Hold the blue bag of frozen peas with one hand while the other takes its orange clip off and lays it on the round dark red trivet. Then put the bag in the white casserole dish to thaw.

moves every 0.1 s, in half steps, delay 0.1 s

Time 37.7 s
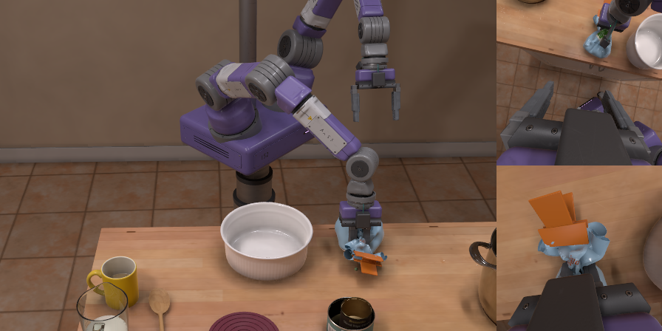C533 R571783593501597476400500497018e517689643 L587728662504590456400502494094e575650758

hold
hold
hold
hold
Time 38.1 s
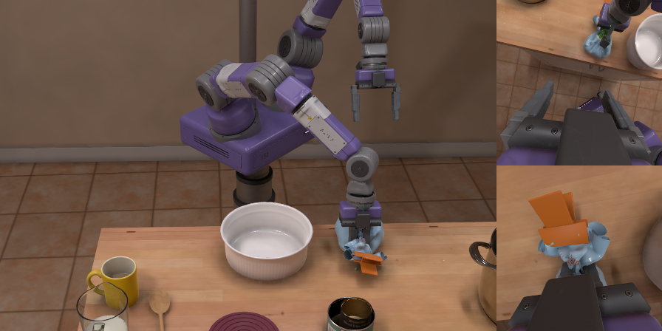C533 R571783593501597476400500497018e517689643 L587728662504590456400502494094e575650758

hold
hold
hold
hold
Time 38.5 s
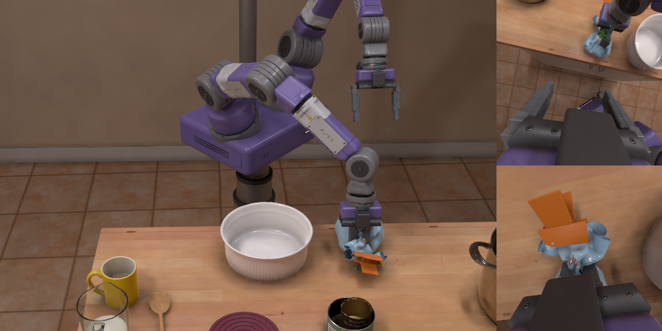C533 R571783593501597476400500497018e517689643 L587728662504590456400502494094e575650758

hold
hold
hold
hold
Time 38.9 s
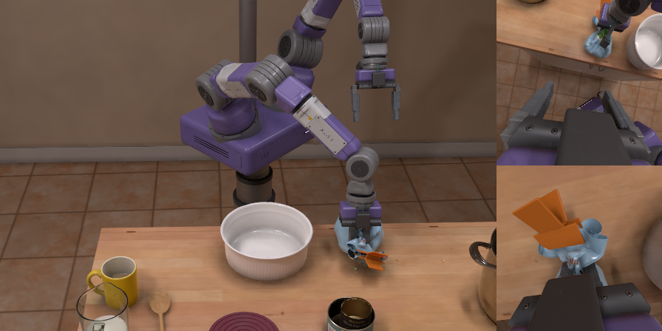C533 R571783593501597476400500497018e517689643 L587728662504590456400502494094e575650758

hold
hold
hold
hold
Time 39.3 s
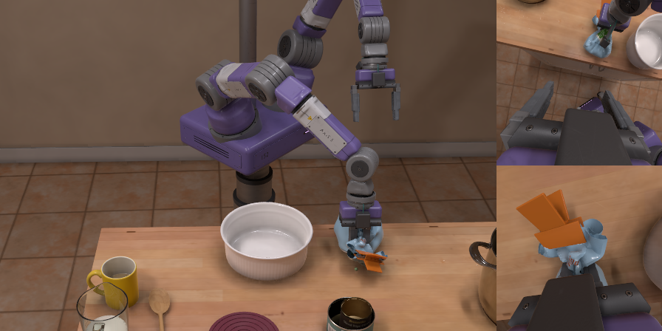C533 R571783593501597476400500497018e517689643 L587728662504590456400502494094e575650758

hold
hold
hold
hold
